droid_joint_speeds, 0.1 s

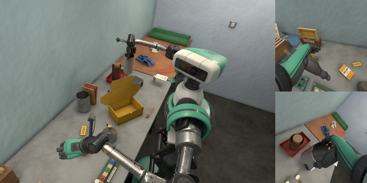R joints 95 77 -85 86 -127 100 -91, 456 -582 328, 1 0 -100, 6 -100 0, 77, tips 15 1 125, 21 93 125, 4 94 126, -12 88 122, -27 89 109. L joints 35 88 -27 110 81 -52 58, 506 360 338, 20 -47 -86, -92 -40 1, 96, tips 15 12 123, 21 -105 124, 4 -106 125, -13 -107 122, -29 -105 102. Torso joints 377. Base. Camera 210 807 1085, 7 -77 -63, -98 -18 10

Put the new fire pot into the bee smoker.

[-0.01, -0.34, 0.06, 0.09, 0.01, -0.06, -0.19, 0.35, 0.000, 0.000, 0.000, 0.000, 0.000, 0.000, 0.000, 0.000, 0.000, 0.000, 0.000, 0.000, 0.000, 0.000, 0.000, 0.00, 0.01, 0.00, 0.00, 0.01, 0.01, 0.00, 0.00, 0.000, 0.000, 0.000, 0.000, 0.000, 0.000, 0.000, 0.000, 0.000, 0.000, 0.000, 0.000, 0.000, 0.000, 0.000, 0.000, 0.000, 0.000, 0.00]
